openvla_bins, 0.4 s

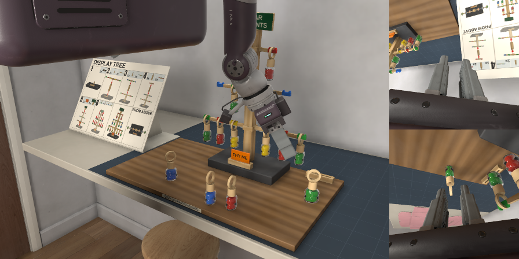R 210 45 769, 51 83 22, 9 -31 95, 23. L -236 -228 997, 47 75 46, -39 -29 87, 21. Base. Camera 432, -1 -95 -32

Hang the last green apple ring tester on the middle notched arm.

134 137 122 128 139 132 63 128 128 128 128 128 128 58 128 128 128
